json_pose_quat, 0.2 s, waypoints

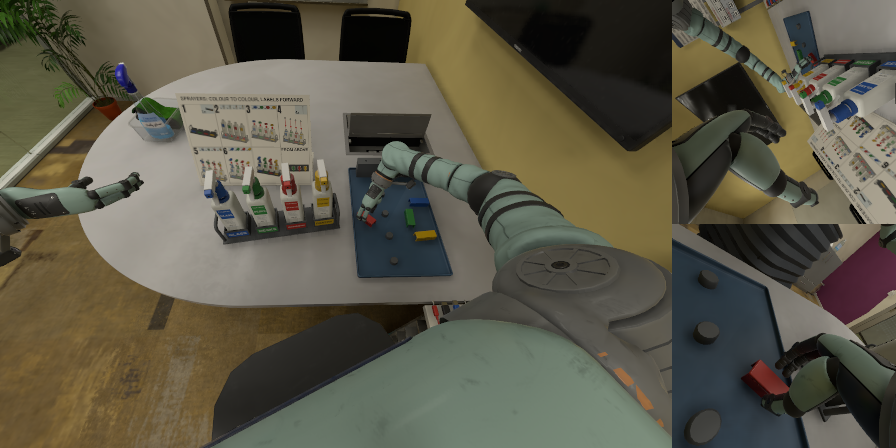R 452 -323 37, 0 0 -100, -38 93 0, 33, tips 13 16 104, 20 63 105, 5 62 105. L 520 217 340, 87 -35 -35, 38 93 0, 73, tips 13 3 104, 18 -82 105, 3 -82 105. Base. Head -24 53. Camera 103 -30 649, 49 -24 -84, -40 -92 3
{"right": {"position": [0.452, -0.323, 0.037], "rotation": [0.000, -0.193, 0.981, 0.000], "gripper": 0.033, "thumb": [0.013, 0.016, 0.104], "index": [0.020, 0.063, 0.105], "middle": [0.005, 0.062, 0.105]}, "left": {"position": [0.520, 0.217, 0.340], "rotation": [0.561, 0.157, 0.805, -0.109], "gripper": 0.073, "thumb": [0.013, 0.003, 0.104], "index": [0.018, -0.082, 0.105], "middle": [0.003, -0.082, 0.105]}, "base": [0.000, 0.000, 0.000], "head": [-0.414, 0.918]}

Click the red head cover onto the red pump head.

{"right": {"position": [0.452, -0.323, 0.024], "rotation": [0.001, -0.193, 0.981, -0.002], "gripper": 0.031, "thumb": [0.013, 0.019, 0.104], "index": [0.020, 0.061, 0.105], "middle": [0.005, 0.060, 0.105]}, "left": {"middle": [0.003, -0.083, 0.105]}}
